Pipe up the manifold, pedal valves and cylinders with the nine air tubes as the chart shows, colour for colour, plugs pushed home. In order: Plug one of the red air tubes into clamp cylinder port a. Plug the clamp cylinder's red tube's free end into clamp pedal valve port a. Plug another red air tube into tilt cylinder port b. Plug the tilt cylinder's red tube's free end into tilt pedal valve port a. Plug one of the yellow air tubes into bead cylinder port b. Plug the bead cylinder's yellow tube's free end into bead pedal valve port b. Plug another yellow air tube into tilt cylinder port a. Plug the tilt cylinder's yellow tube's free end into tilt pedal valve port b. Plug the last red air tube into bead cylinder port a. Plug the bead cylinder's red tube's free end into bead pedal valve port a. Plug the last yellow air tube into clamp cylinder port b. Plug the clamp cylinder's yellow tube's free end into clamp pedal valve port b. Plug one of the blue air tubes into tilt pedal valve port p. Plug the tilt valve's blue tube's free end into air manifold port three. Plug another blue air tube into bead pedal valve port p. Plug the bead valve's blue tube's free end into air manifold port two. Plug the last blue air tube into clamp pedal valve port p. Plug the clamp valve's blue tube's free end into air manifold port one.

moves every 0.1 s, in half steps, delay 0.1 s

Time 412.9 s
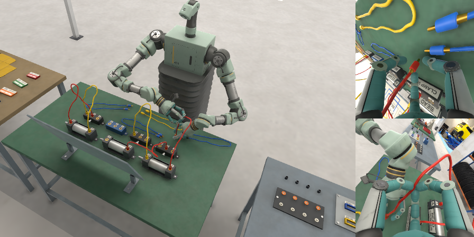C546 R523756494580535451448500415006t500489632i508506632m491506631e419737563 L516801503437576515577564498040t500528647i524486646m476486647e613771529

hold
Lt500496500i497502500m504502500
Lt500495500i496502500m505503500
Lt500495500i496502500
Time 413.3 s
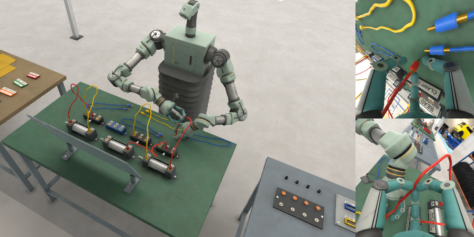C546 R523756494580535451448500415006t500489632i508506632m491506631e419737563 L516801503437576515577564498036t500526647i523487647m477487647e613771529

Lt500495500i496502500m505503500
Lt500495500i496503500m505503500
Lt500495500i496503500m505503500
Lt500495500i496503500m505503500
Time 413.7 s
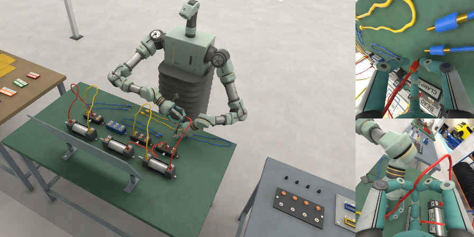C546 R523756494580535451448500415006t500489632i508506632m491506631e419737563 L516801503437576515577564498024t500519647i518490647m483490647e613771529

Lt500495500i496502500m505503500
Lt500495500i496502500m505503500
Lt500495500i495502500m505503500
Lt500495498i493503497m507504496
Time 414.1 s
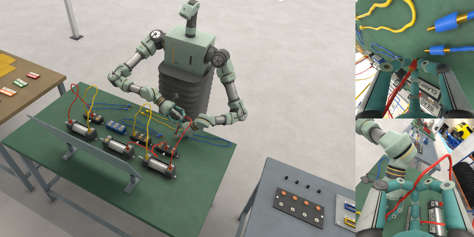C546 R523756494580535451448500415006t500489632i508506632m491506631e419737563 L516801503437576515577564498015t500514647i515492647m487492648e613771529

Lt500486491i480511487m520512486
Lt500477484i470518475m531518474
Lt500475483i467519472m533518471
hold
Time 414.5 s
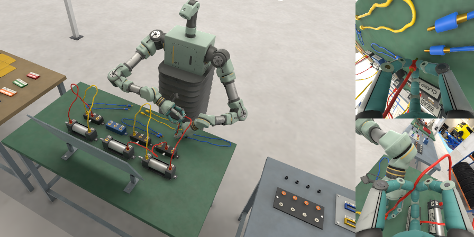C546 R523756494580535451448500415006t500489632i508506632m491506631e419737563 L516801503437576515577564498009t500511645i513493646m489495646e613771529

Lt500477485m533516473
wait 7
Rt500503498i498497497m502497498
Rt500498499i503500499m498500500 Lm533515473
Rt500492500i509503501m492503501
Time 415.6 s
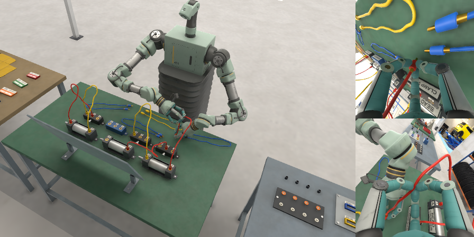C546 R523756494580535451448500415006t500488632i508506632m491506631e419737563 L516801503437576515577564498009t500511645i513493646m489495646e613771529

Rt500491500i510504501m491505501
Rt500491501i511504502
Rt500496501i505503501
Rt500499500i502501500 Lm534514473
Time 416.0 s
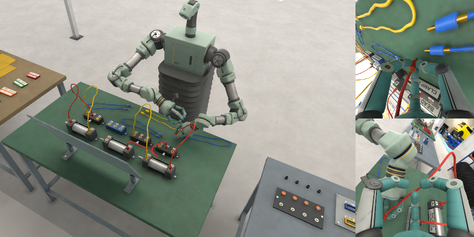C546 R523756494580535451448500415026t500478633i518510633m483510632e419737563 L516801503437576515577564498009t500511645i513493646m489495646e613771529

hold
hold
hold
R488490510
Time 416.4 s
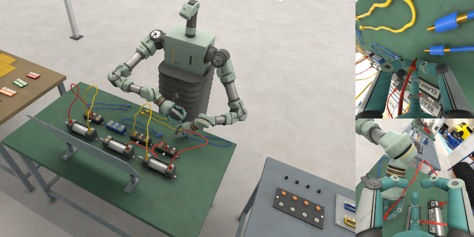C546 R523756494580535451448500415027t500478632i519511632m482511632e419737563 L516801503437576515577564498009t500510645i513493646m490495646e613771529

R469478523
R440462539
R410448558
R387438571503504503500 L499484502t500478486i467517472m534514473
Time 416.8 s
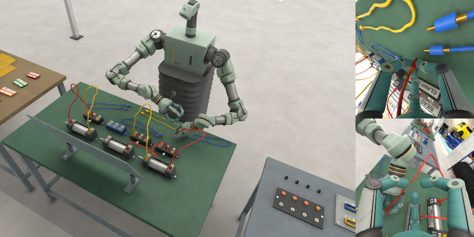C546 R518752497580535451448500415027t500478632i519511632m482511632e415735566 L517801503437576515577564498009t500510645i513493646m490495646e613771529

R370436579506508507500 L497462503
R363436582509512510500 L487434506501492496500
R357440583512516513500 L468412511501482489500e464472437
R355442582514518515500 L439412519503468481500e425476423
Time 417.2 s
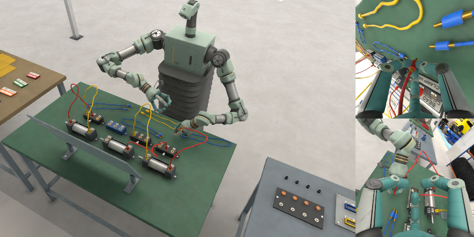C546 R497743508576539448444500417027t500478632i519511632m482511632e400723581 L515795503437577514577563500009t500510645i513493646m490494646e614769526

R352444580514518515500 L407428526503454472500e378484418
R352446580514520515500 L386450531504442468500e339486420
R352446580514520515500 L374464533501432466500e310480428
R352444580515520517500 L370472532498428469500m534513472e297470442
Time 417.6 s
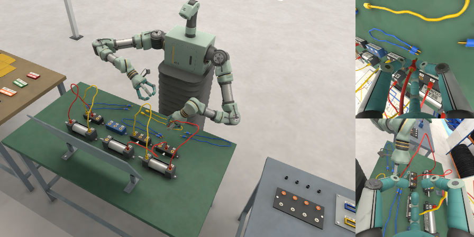C546 R473735520566549444435501424027t500478632i519511632m482511632e390709604 L502785507448585502584551520009t500510645i513493646m490494646e599766514

R354444580515520517500 L367476529493424473500e289458457
R362446578513520515500 L366484512492426477500e294452476
R371448573512518513500 L366494487490432480500e308452497
R390456561510516512500 L375504462490444486500
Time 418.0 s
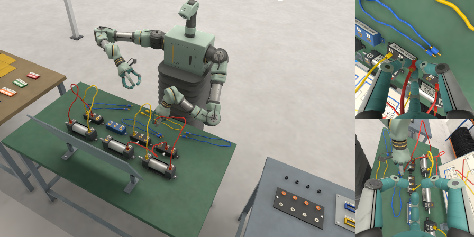C546 R449727532555559441427501432027t500478632i519511632m482511632e388700628 L481783509465592482576539551009t500510645i513493646m490494646e566761506

R416464548509512510500 L393512444491458490500t500479487i466518472
R445476532506508507500 L417514440494470493500
R471484516 L439514446497480497500
L462510461498486499500
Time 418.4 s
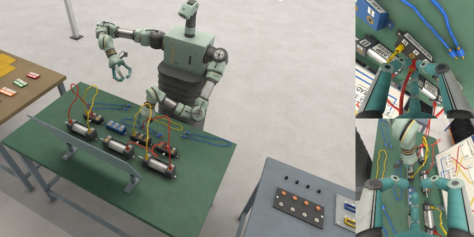C546 R436723539549563440422500437027t500478632i519511632m482511632e390698641 L465785502476593472566537565009t500510645i513493646m490494646e544755508

L482506478
hold
Lt500477484i468518473m532518472
hold
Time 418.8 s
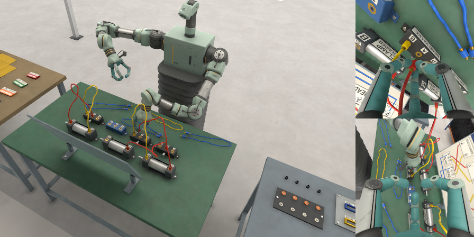C546 R434722540548564440422500437027t500478632i519511632m482511632e390698642 L460786497478593470563537569009t500510645i513493646m490494646e539754509

hold
R502498501
hold
L504496499
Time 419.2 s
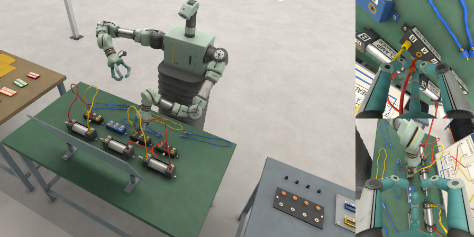C546 R434722540548564440422500437027t500478632i519511632m482511632e390698642 L460786497478593469562537569009t500510645i513493646m489495646e539754509

L506496498
hold
hold
hold
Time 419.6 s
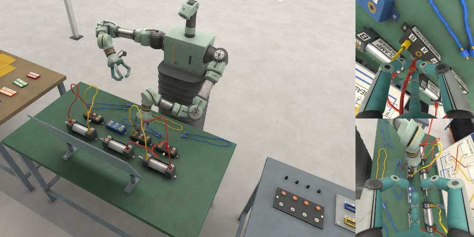C546 R434722540548564440422500437027t500478632i519511632m482511632e390698642 L460786497478593469562537569009t500510645i513493646m489495646e540754509

hold
hold
hold
hold
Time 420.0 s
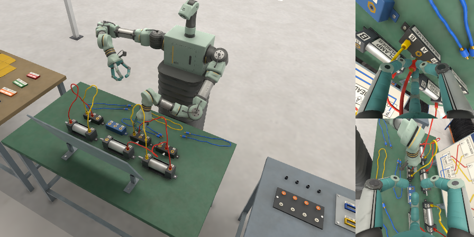C546 R434722540548564440422500437027t500478632i519511632m482511632e390698642 L460786497478593470562537569009t500510645i513493646m489495646e540754509

L504514499
L501528496501500498500
L501532496
L501526498
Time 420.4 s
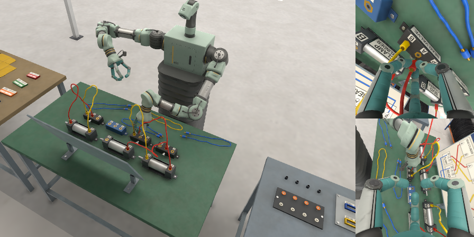C546 R434722540548564440422500437027t500478632i519511632m482511632e390698642 L460789496479593470562537569009t500510645i513493646m489495646e540754510

L502520501
L502516501
L504514501
L502512501
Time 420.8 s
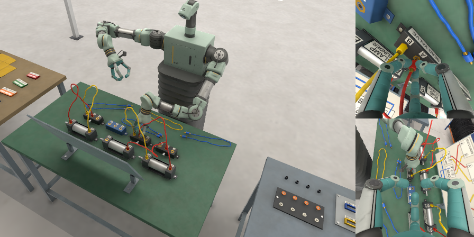C546 R434722540548564440422500437027t500478632i519511632m482511632e390698642 L460793496479593470563536569009t500510645i513492646m489495646e540756511

hold
hold
hold
hold
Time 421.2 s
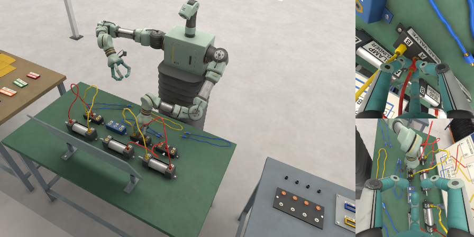C546 R434722540548564440422500437027t500478632i519511632m482511632e390698642 L460794496479593470563536569009t500510644i513492646m489495646e541756511

L502502501
hold
hold
L502508501
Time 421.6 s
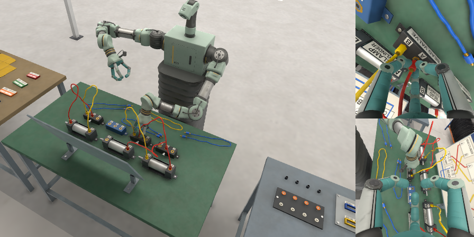C546 R434722540548564440422500437027t500478632i519511632m482511632e390698642 L460794496479593470563536569009t500510644i513492646m489495646e541756511

L504514501
L505520503
L505522503
L505524505
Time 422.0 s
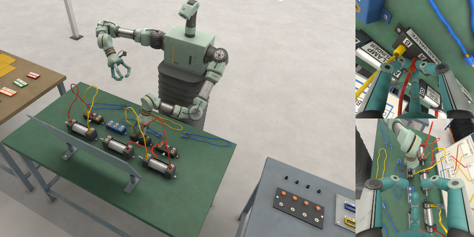C546 R434722540548564440422500437027t500478632i519511632m482511632e390698642 L460795496479593470563537569009t500510644i513492646m489495646e541757511

L505528505
L505532505
L505532503
L505528505
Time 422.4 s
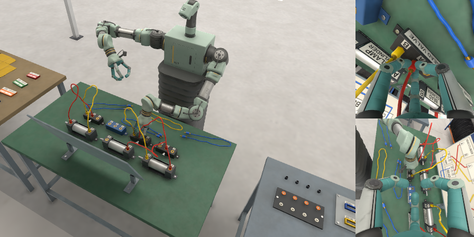C546 R434722540548564440422500437027t500478632i519511632m482511632e390698642 L460796496478593469562538569008t500509643i513491645m489494646e542758512

hold
hold
hold
hold
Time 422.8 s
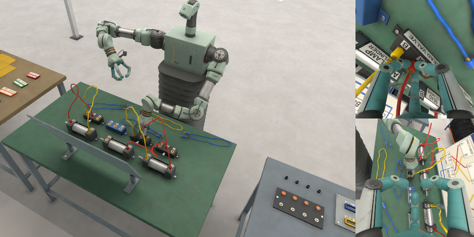C546 R434722540548564440422500437027t500478632i519511632m482511632e390698642 L460797496478592469562538568008t500507642i513490645m489494646e542758512

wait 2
L505522503
L504520501
L506518500
hold
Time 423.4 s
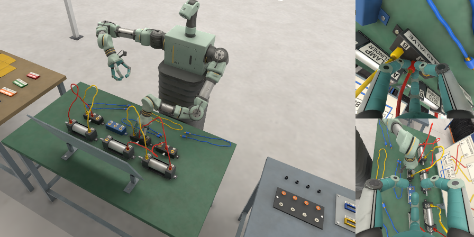C546 R434722540548564440422500437027t500478632i519511632m482511632e390698642 L460797496478592469562538568008t500507642i512490645m489494646e542758512

L506522500
L506524500
hold
hold
hold
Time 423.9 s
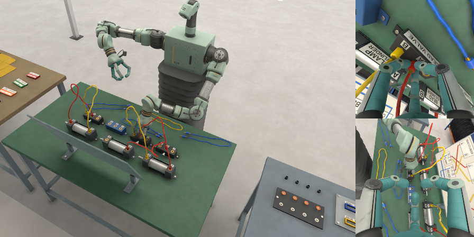C546 R434722540548564440422500437027t500478632i519511632m482511632e390698642 L460797496477592469562538568008t500507642i513490645m489494646e542758512

L506512500t500481488i469521476m532518473
L506500500t500489493i478516484m523513482
L506498500t500507501i496506496m504501495
Lt500519503i510497501m489492500
Lt500521504i512495501m486491501
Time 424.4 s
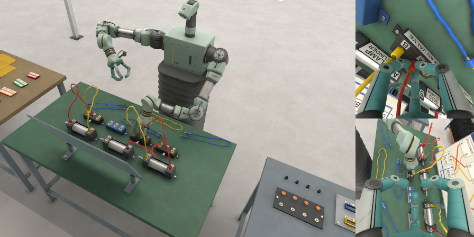C546 R434722540548564440422500437027t500478632i519511632m482511632e390698642 L460797496478593470563537569010t500509643i513490645m488495645e542758512

Lt500522505i513495502m485490502
Lt500522506i511494502m493496501
Lt500522506i510494502
Lt500522507i509494502m501501501
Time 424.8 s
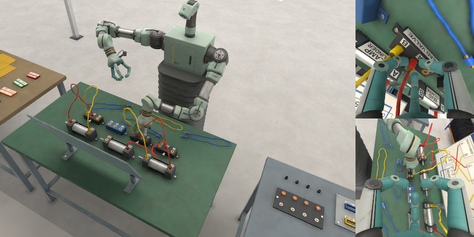C546 R434722540548564440422500437027t500478632i519511632m482511632e390698642 L461796496479593470563537569033t500519642i522488645m474485646e542757511

Lt500523507i509494502
Lt500524507
Lt500525507i509494502m501500500
Lt500526507
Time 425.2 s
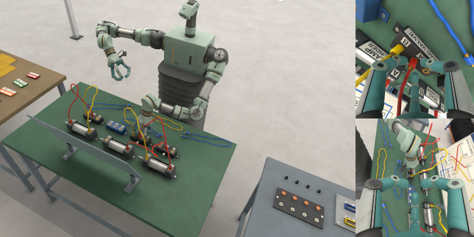C546 R434722540548564440422500437027t500478632i519511632m482511632e390698642 L461795495479593470563537569035t500522643i523487646m475486647e542757511

L505506509t500527507i509494502
L509488516t500527506i508494502
L518462526t500527506
L536436548
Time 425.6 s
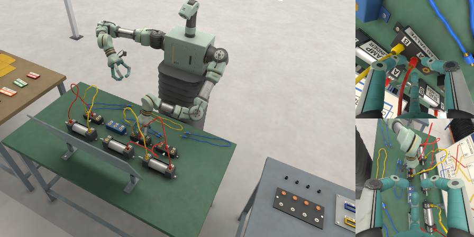C546 R434722540548564440422500437027t500478632i519511632m482511632e390698642 L461794496479593470563536569040t500526646i526485647m476486647e541757511

L554410566499500502500t500502500i505498500e515480473
L572396586497500505500t500484498i500501500e524432435
L585396599497502503500t500481497i495504499e522384407
L596394598498510499500t500487497i494504499e516336394
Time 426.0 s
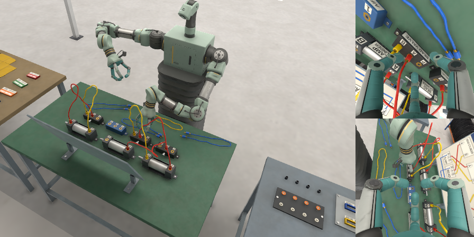C546 R434722540548564440422500437027t500478632i519511632m482511632e390698642 L466785503479593470562536569057t500545650i531481648m476486647e544754507

L605396587498520494500t500494498i495503499e514326407
L608408553495540489500e536368428
L609426518492560486500
L602444484489574484500
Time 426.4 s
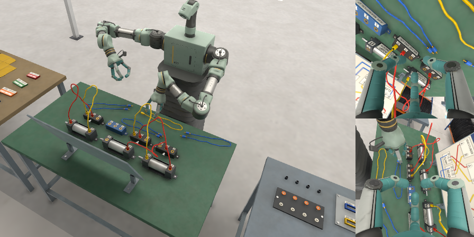C546 R434722540548564440422500437027t500478632i519511632m482511632e390698642 L479769517475592469566539564042t500529647i526485647m476486647e547730492

L594454464487582485500e612514477
L589460455486584485500e615532489
L586464451484586488500e618540499
L584466450481586491500e621528502
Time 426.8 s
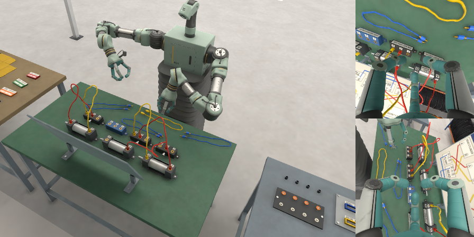C546 R434722540548564440422500437027t500478632i519511632m482511632e390698642 L494760516472592475588536531041t500529647i525486647m476486647e564729488

L583468448479586491500e621524508
L583468448477584492500e616524514
L584466450478584494500e608532524
L584468450478584494500e599536529
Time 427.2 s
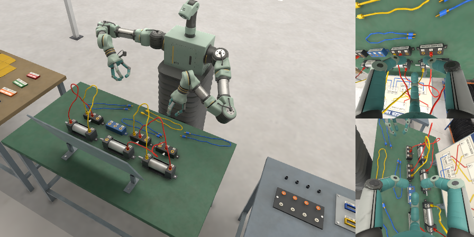C546 R434722540548564440422500437027t500478632i519511632m482511632e390698642 L507755508466592481594531485041t500529647i525486647m476486647e583733488

L584468450476586496500e593538535
L583468448474586497500e590526533
L583468448473584499500e590516533
L584466450471584500500e583506531
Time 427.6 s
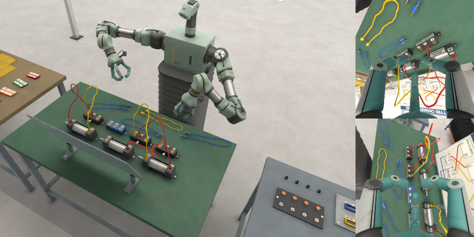C546 R434722540548564440422500437027t500478632i519511632m482511632e390698642 L521749499460591487574523436041t500529647i525486647m476486647e598738493

L584468450471584502500e579502532
L584466450469584502500e575498531
L581468448470582504500e571494530
L581468448469582507500e568488529
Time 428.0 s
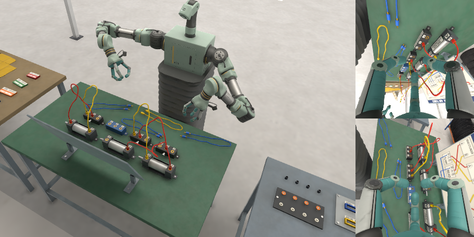C546 R434722540548564440422500437027t500478632i519511632m482511632e390698642 L532745492456590492543513411041t500529647i525486647m476486647e612739498

L582468450467582507500e564482528
L582466450465582508500e563474526
L582466450465580510500e554474522
L576468454467574509500e549472520
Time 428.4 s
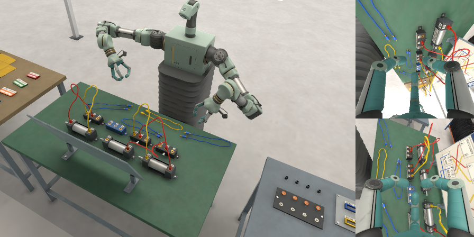C546 R434722540548564440422500437027t500478632i519511632m482511632e390698642 L545740484451587498499498400041t500529647i525486647m476486647e623736503

L567472459470566510500e542472515
L555476466474554509500e535472513
L541482476479540508500
L527488486487526504500
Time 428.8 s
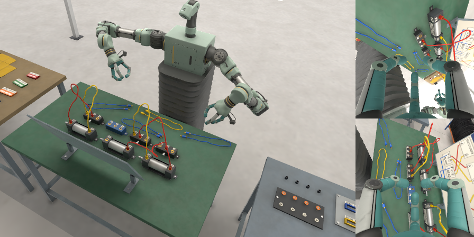C546 R434722540548564440422500437027t500478632i519511632m482511632e390698642 L556736477447585504462480410041t500529647i525486647m476486647e630732506

hold
hold
hold
L501498502
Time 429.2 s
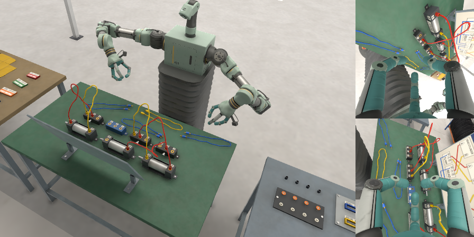C546 R434722540548564440422500437027t500478632i519511632m482511632e390698642 L561734474446584505450473418041t500529647i525486647m476486647e632730507

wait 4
L499498504
hold
hold
L501498502
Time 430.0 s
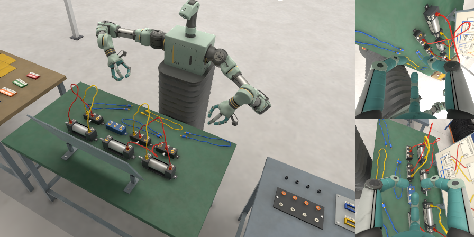C546 R434722540548564440422500437027t500478632i519511632m482511632e390698642 L560734474446584505450473418041t500529647i525486647m476486647e632730507

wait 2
B497502500
B488510499
B477520498
B467528497
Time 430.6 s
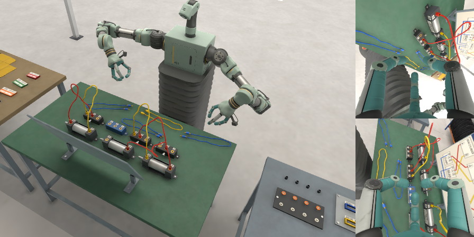C546 R435723540548564440422500437027t500478632i519511632m482511632e393698644 L561734475446584506449473418041t500529647i525486647m476486647e634730508

B460534497
B457536497
B459534497
B466528498
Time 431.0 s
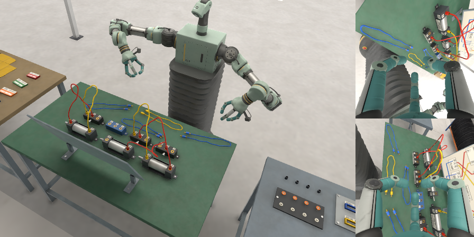C546 R456721551547564439421499438027t500478632i519511632m482511632e412697654 L581734484446584506449472419041t500529647i525486647m476486647e653730516

B477520498
B489510499
hold
hold
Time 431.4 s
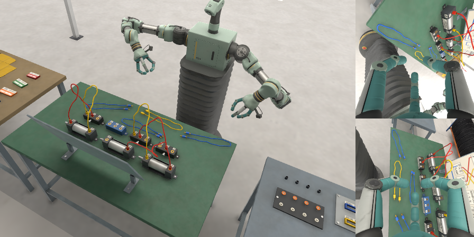C546 R469721557546564439421499439027t500478632i519511632m482511632e425698659 L594734490446584506449472419041t500529647i525486647m476486647e664730520

hold
hold
hold
hold
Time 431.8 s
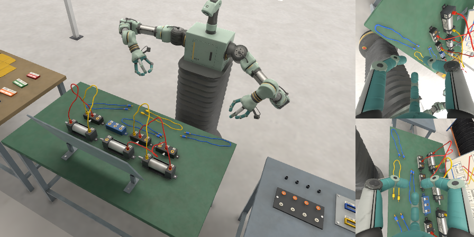C546 R466722556547564440421500439027t500478632i519511632m482511632e425698659 L591734488446584506448473419041t500529647i525486647m476486647e664730520

hold
hold
hold
hold
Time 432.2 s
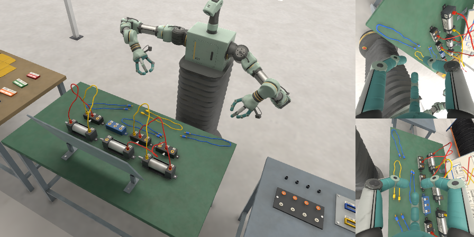C546 R468722556547564439421499439027t500478632i519511632m482511632e425698659 L593734489446584506448473419041t500529647i525486647m476486647e664730520

hold
hold
hold
R510510493505496509500
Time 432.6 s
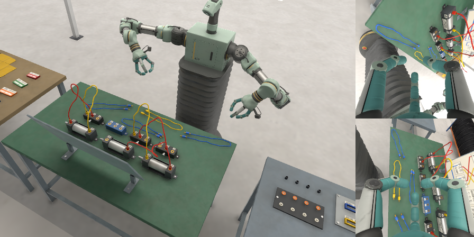C546 R467722556547564439421500439027t500478632i519511632m482511632e425698659 L592734489446584506448473419041t500529647i525486647m476486647e665730520

R520526484510490520500
R536546471518482534500
R548560462525476545500
R556578453531472552500
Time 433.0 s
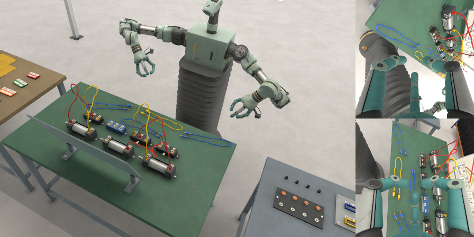C546 R469724555545569443423497436027t500478632i519511632m482511632e424697653 L592734489446584506448473419041t500529647i525486647m476486647e664730520

R561594450534468557500
R563610449536466554500
R561622452537464552500
R556632455536466546500e544500314
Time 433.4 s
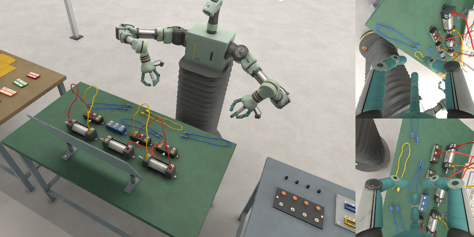C546 R478740547529589465439489422027t500478632i519511632m482511632e423695626 L592734489446584506448473419041t500529647i525486647m476486647e664730520

R551638459534468540500
R546642464533470537500
R543642467531472531500
R535634476525476524500
